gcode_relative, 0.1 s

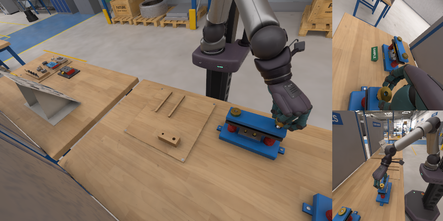R 504 411 154, 1 0 -100, 46 89 0, 27, tips 15 24 124, 24 66 125, 6 66 125, -10 43 56, -22 42 51. Base. Camera 905 339 575, -48 -48 -73, -56 81 -17

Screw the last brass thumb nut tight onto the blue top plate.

G91 G1 X-0.6 Y-0.3 Z-1.7 A0.0 B0.0 C0.0 S12.3
